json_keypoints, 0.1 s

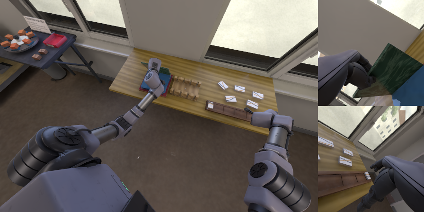R 805 -288 150, 24 -27 -93, 88 -34 32, 96, tips 15 -12 123, 26 105 124, 5 106 125, -16 106 122, -40 102 103. L 614 464 219, 34 58 -74, -78 -27 -56, 4, tips 15 -37 124, 21 -56 125, 5 -56 125, -12 -43 56, -28 -40 51. Base. Camera 204 41 797, 31 29 -91, 68 -73 0
{"right": {"points": [777.0, -256.4, 261.9, 754.0, -268.7, 131.2, 856.6, -308.1, 168.3], "thumb": [15.0, -12.1, 123.1], "index": [25.9, 105.4, 124.4], "middle": [5.0, 106.3, 125.3], "ring": [-16.1, 106.2, 121.7], "little": [-39.7, 102.0, 103.2]}, "left": {"points": [574.1, 394.8, 308.7, 605.2, 460.7, 212.6, 623.7, 467.1, 225.9], "thumb": [15.1, -37.3, 123.5], "index": [21.2, -56.3, 125.1], "middle": [5.0, -55.5, 125.0], "ring": [-11.8, -42.6, 55.6], "little": [-27.7, -40.1, 50.9]}, "base": [0.0, 0.0, 0.000]}

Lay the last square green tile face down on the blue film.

{"right": {"points": [777.6, -255.9, 262.5, 754.8, -268.2, 131.7, 857.3, -307.6, 169.0], "thumb": [15.0, -12.0, 123.1]}, "left": {"points": [539.0, 378.1, 279.9, 584.3, 450.4, 195.0, 598.1, 455.1, 208.6], "thumb": [19.3, -71.2, 105.9], "index": [19.3, -36.5, 115.7], "middle": [5.0, -39.6, 115.0], "ring": [-11.6, -42.2, 56.0], "little": [-27.4, -39.8, 51.1]}, "base": [0.3, -0.1, 0.000]}
